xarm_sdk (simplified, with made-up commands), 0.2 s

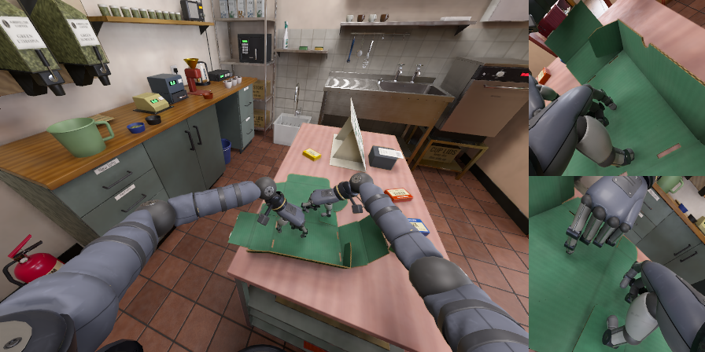R 623 -77 15, 0 10 -99, -1 99 10, 30, tips 15 15 107, 16 77 107, 6 44 74, -10 40 66, -22 39 60. L 515 5 16, 1 0 -100, 1 100 0, 47, tips 14 -4 124, 15 -89 124, 6 -44 74, -10 -40 66, -21 -39 60. Base. Camera 130 20 598, 75 17 -64, 23 -97 0
right.set_servo_cartesian([623.2, -77.2, 14.9, 174.2, -0.2, -179.4])
right.set_gripper_position(269)
right.move_thumb(15.5, 15.3, 107.1)
right.move_index(16.0, 77.5, 107.3)
right.move_middle(6.4, 43.8, 74.5)
right.move_ring(-10.0, 40.3, 66.5)
right.move_little(-21.6, 38.6, 59.6)
left.set_servo_cartesian([514.5, 5.3, 16.0, 179.8, 0.7, 179.2])
left.set_gripper_position(415)
left.move_thumb(13.6, -4.4, 123.8)
left.move_index(15.0, -89.0, 123.9)
left.move_middle(6.3, -43.8, 74.3)
left.move_ring(-9.9, -40.3, 66.2)
left.move_little(-21.4, -39.0, 59.5)
base.move(0.0, 0.0, 0.0)

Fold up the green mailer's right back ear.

right.set_servo_cartesian([625.0, -75.7, 4.8, 174.1, -0.2, -179.4])
right.move_thumb(15.4, 15.0, 107.2)
right.move_index(16.2, 77.1, 107.4)
right.move_middle(6.4, 43.1, 73.9)
right.move_ring(-10.1, 40.3, 66.4)
right.move_little(-21.3, 38.6, 59.7)
left.set_servo_cartesian([514.6, 6.8, 2.4, 180.1, 0.3, 179.0])
left.move_thumb(11.4, -6.0, 124.3)
left.move_index(15.1, -91.3, 124.0)
left.move_middle(6.3, -43.8, 73.5)
left.move_ring(-10.0, -39.7, 65.9)
left.move_little(-21.4, -39.2, 59.2)
